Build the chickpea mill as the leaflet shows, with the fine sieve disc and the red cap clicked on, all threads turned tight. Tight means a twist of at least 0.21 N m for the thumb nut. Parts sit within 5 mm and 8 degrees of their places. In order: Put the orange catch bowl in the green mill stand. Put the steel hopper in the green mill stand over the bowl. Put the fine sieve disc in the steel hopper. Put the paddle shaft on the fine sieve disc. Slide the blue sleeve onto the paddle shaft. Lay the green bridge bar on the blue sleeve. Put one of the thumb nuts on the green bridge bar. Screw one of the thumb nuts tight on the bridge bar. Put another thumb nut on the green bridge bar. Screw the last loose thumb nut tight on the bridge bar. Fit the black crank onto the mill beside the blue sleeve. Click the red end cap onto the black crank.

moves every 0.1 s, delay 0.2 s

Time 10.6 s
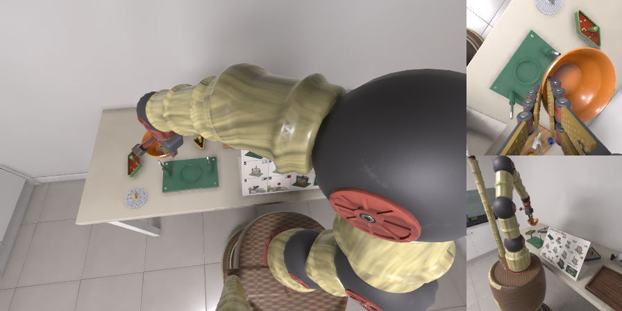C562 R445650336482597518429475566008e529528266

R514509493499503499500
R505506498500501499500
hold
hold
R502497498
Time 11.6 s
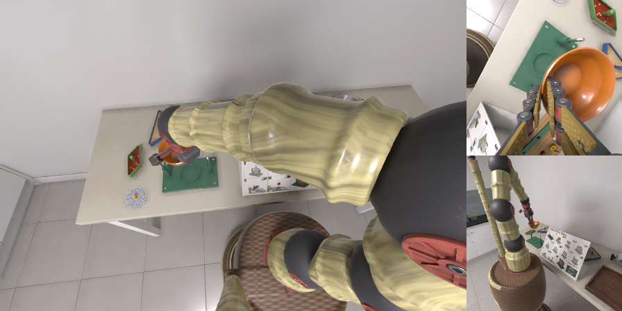C562 R458653329485597519437476573008e536527261

hold
hold
R502505499501500501500
R502515499
R502529499
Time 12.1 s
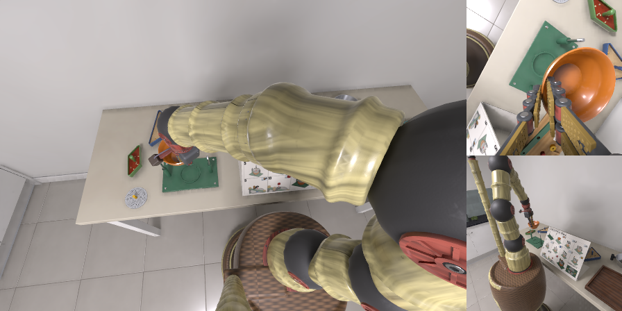C562 R458653329485597519437476573008e536528261

R501538499
R501544499
R502545498501500501500e473512522
R503545498e472514523
R503544498502500501500e471516523
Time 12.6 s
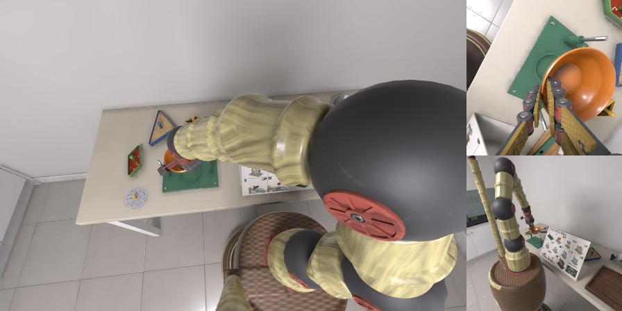C562 R458670330485597519437476573008e527531268

R502539499e473517520
R502532498e478516517
R501521498e485513512
R502512498
R501506499
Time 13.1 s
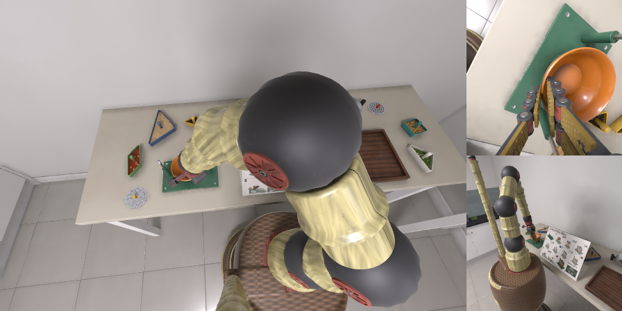C562 R459694329485597521437474573008e514538278

R501504499
R501503500
R501503499
hold
hold
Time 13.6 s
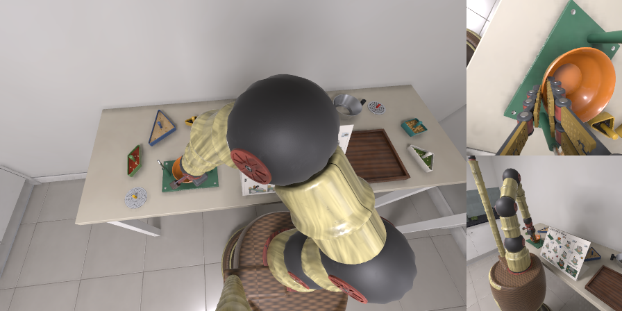C562 R458698329484597521437474573008e511541281

R501500499500500500529
hold
hold
hold
hold
hold
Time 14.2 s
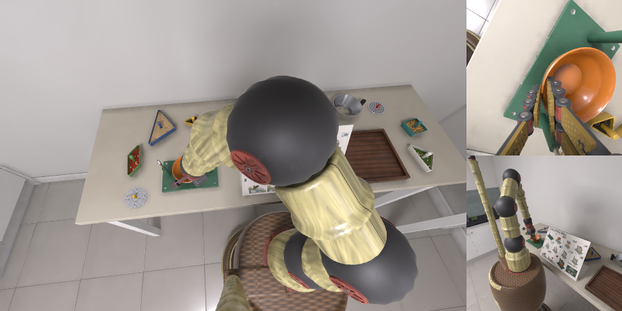C562 R458698329484596521437473573010e511542281

hold
hold
hold
hold
R501497499
